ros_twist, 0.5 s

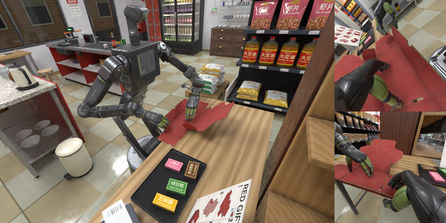R 321 -155 854, 14 58 -80, 98 1 18, 40, tips 15 20 124, 21 74 125, 4 75 125, -12 75 122, -28 77 109. L 407 45 819, 2 4 -100, -9 100 4, 96, tips 16 12 123, 21 -106 124, 4 -106 125, -13 -107 122, -28 -104 102. Base. Camera 834 -783 1477, -50 66 -56, 82 57 -7

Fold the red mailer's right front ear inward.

right_twist: {linear: {x: 0.083, y: 0.004, z: -0.006}, angular: {x: 0.00, y: -0.07, z: 0.08}}
right_gripper: {position: 0.040}
right_thumb: {thumb_x: 0.000, thumb_y: 0.000, thumb_z: 0.000}
right_index: {index_x: 0.000, index_y: 0.000, index_z: 0.000}
right_middle: {middle_x: 0.000, middle_y: 0.000, middle_z: 0.000}
right_ring: {ring_x: 0.000, ring_y: 0.000, ring_z: 0.000}
right_little: {little_x: 0.000, little_y: 0.000, little_z: 0.000}
left_twist: {linear: {x: -0.001, y: 0.001, z: 0.000}, angular: {x: 0.00, y: 0.00, z: 0.00}}
left_gripper: {position: 0.096}
left_thumb: {thumb_x: 0.000, thumb_y: 0.000, thumb_z: 0.000}
left_index: {index_x: 0.000, index_y: 0.000, index_z: 0.000}
left_middle: {middle_x: 0.000, middle_y: 0.000, middle_z: 0.000}
left_ring: {ring_x: 0.000, ring_y: 0.000, ring_z: 0.000}
left_little: {little_x: 0.000, little_y: 0.000, little_z: 0.000}
cmd_vel: {linear: {x: 0.000, y: 0.000}, angular: {z: 0.000}}
